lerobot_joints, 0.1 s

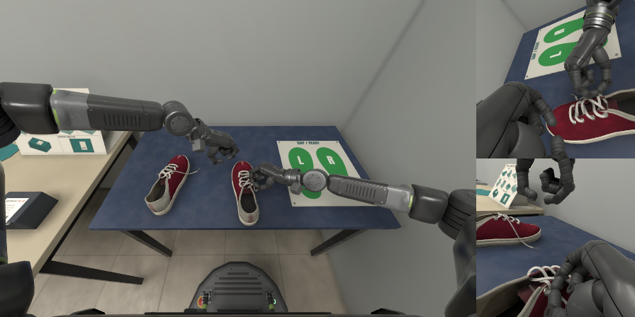R joints 64 54 -93 108 106 -7 -10, 425 -54 82, -8 62 -78, 75 55 36, 0, tips 18 38 107, 20 51 109, 7 44 68, -10 42 60, -21 40 55. L joints 113 35 -121 105 108 -31 -1, 457 45 177, -8 -4 -100, -47 88 0, 5, tips 18 -32 106, 18 -61 108, 7 -44 74, -10 -40 66, -21 -39 60. Torso joints 276. Base. Head 0 46. Camera 99 -1 603, 66 0 -75, 0 -100 0
{"right_j1.pos": 64.5, "right_j2.pos": 53.7, "right_j3.pos": -92.7, "right_j4.pos": 108.4, "right_j5.pos": 106.5, "right_j6.pos": -7.4, "right_j7.pos": -9.5, "right_grip.pos": 0, "right_thumb_x.pos": 17.8, "right_thumb_y.pos": 38.4, "right_thumb_z.pos": 106.8, "right_index_x.pos": 19.5, "right_index_y.pos": 50.8, "right_index_z.pos": 108.6, "right_middle_x.pos": 6.7, "right_middle_y.pos": 43.6, "right_middle_z.pos": 68.1, "right_ring_x.pos": -9.7, "right_ring_y.pos": 41.6, "right_ring_z.pos": 60.4, "right_little_x.pos": -21.1, "right_little_y.pos": 39.9, "right_little_z.pos": 54.7, "left_j1.pos": 113.2, "left_j2.pos": 34.8, "left_j3.pos": -120.9, "left_j4.pos": 105.1, "left_j5.pos": 108.0, "left_j6.pos": -30.8, "left_j7.pos": -1.0, "left_grip.pos": 5, "left_thumb_x.pos": 17.5, "left_thumb_y.pos": -32.5, "left_thumb_z.pos": 106.0, "left_index_x.pos": 17.9, "left_index_y.pos": -61.4, "left_index_z.pos": 107.7, "left_middle_x.pos": 6.7, "left_middle_y.pos": -43.7, "left_middle_z.pos": 73.7, "left_ring_x.pos": -9.7, "left_ring_y.pos": -39.7, "left_ring_z.pos": 65.7, "left_little_x.pos": -21.0, "left_little_y.pos": -39.3, "left_little_z.pos": 59.8, "t1.pos": 275.6, "forward.pos": 0.0, "left.pos": 0.0, "turn_left.pos": 0.0, "pan.pos": 0.0, "tilt.pos": 45.8}

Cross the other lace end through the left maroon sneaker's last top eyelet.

{"right_j1.pos": 49.7, "right_j2.pos": 52.5, "right_j3.pos": -74.8, "right_j4.pos": 104.9, "right_j5.pos": 119.0, "right_j6.pos": -16.3, "right_j7.pos": -24.2, "right_grip.pos": 0, "right_thumb_x.pos": 17.7, "right_thumb_y.pos": 41.4, "right_thumb_z.pos": 105.4, "right_index_x.pos": 20.1, "right_index_y.pos": 47.0, "right_index_z.pos": 106.3, "right_middle_x.pos": 6.7, "right_middle_y.pos": 43.7, "right_middle_z.pos": 67.4, "right_ring_x.pos": -9.8, "right_ring_y.pos": 41.7, "right_ring_z.pos": 60.4, "right_little_x.pos": -20.7, "right_little_y.pos": 39.9, "right_little_z.pos": 54.7, "left_j1.pos": 113.1, "left_j2.pos": 34.8, "left_j3.pos": -120.9, "left_j4.pos": 105.0, "left_j5.pos": 108.1, "left_j6.pos": -30.8, "left_j7.pos": -1.1, "left_grip.pos": 6, "left_thumb_x.pos": 17.5, "left_thumb_y.pos": -32.3, "left_thumb_z.pos": 106.0, "left_index_x.pos": 18.3, "left_index_y.pos": -61.7, "left_index_z.pos": 107.7, "left_middle_x.pos": 6.6, "left_middle_y.pos": -43.9, "left_middle_z.pos": 73.9, "left_ring_x.pos": -9.8, "left_ring_y.pos": -39.7, "left_ring_z.pos": 65.7, "left_little_x.pos": -20.8, "left_little_y.pos": -38.5, "left_little_z.pos": 59.7, "t1.pos": 275.6, "forward.pos": 0.0, "left.pos": 0.0, "turn_left.pos": 0.0, "pan.pos": 0.0, "tilt.pos": 45.8}
